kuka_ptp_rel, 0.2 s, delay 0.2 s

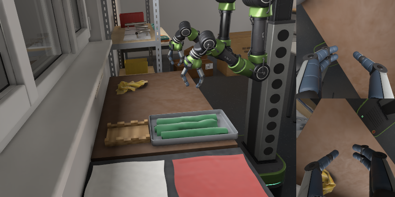R joints -19 -4 135 -34 -104 -138, 415 -172 902, 0 0 -100, -77 64 0, 34, tips 0 -26 145, 12 25 147, -12 25 147. L joints 12 -10 140 25 -97 149, 399 245 902, 1 1 -100, 87 -49 0, 37, tips 0 28 145, 12 -27 146, -12 -26 147. Torso joints 568. Base. Camera 680 1484 1370, -3 -92 -39, -100 7 -7

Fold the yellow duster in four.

R: PTP_REL {A1 0.98, A2 3.58, A3 -4.66, A4 1.83, A5 2.66, A6 -1.69}
R: GRIP(25.0)
R: SET_thumb({thumb_x 0.0, thumb_y -0.9, thumb_z 0.0})
L: PTP_REL {A1 -4.31, A2 4.35, A3 -4.98, A4 -2.88, A5 1.77, A6 3.27}
L: GRIP(25.0)
L: SET_thumb({thumb_x 0.0, thumb_y -1.0, thumb_z 0.0})
L: SET_index({index_x 0.0, index_y 1.5, index_z 0.0})
